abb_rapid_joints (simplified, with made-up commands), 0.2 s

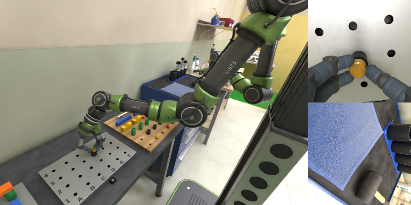R joints 31 -20 137 0 -108 -1, 382 -395 1094, 65 -37 -67, 58 -33 74, 126, tips 0 -75 146, 12 74 147, -12 74 147. L joints 21 14 75 -33 -67 -119, 534 449 917, -1 -3 -100, 26 97 -3, 12, tips 0 15 145, 12 -15 146, -12 -14 146. Torso joints 802. Base. Camera 80 728 1439, 45 -76 -47, -82 -56 11
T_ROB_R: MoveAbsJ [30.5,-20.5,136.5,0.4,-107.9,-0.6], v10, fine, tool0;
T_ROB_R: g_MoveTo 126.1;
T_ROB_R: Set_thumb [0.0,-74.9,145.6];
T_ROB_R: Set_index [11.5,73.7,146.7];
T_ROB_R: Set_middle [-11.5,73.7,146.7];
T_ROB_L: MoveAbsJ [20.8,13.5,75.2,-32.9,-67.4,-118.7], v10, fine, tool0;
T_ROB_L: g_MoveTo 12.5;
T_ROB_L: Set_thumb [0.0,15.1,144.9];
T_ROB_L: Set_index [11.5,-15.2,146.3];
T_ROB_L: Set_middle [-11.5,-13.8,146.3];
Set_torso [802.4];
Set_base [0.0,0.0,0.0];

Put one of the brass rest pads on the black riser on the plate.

T_ROB_R: Set_thumb [0.0,-74.8,145.6];
T_ROB_R: Set_index [11.5,73.6,146.8];
T_ROB_R: Set_middle [-11.5,73.6,146.8];
T_ROB_L: MoveAbsJ [20.8,13.6,74.2,-33.1,-66.6,-118.2], v30, fine, tool0;
T_ROB_L: g_MoveTo 0.0;
T_ROB_L: Set_thumb [0.0,6.6,142.1];
T_ROB_L: Set_index [11.5,-8.0,144.2];
T_ROB_L: Set_middle [-11.5,-6.0,143.5];
Set_base [0.2,0.0,0.0];
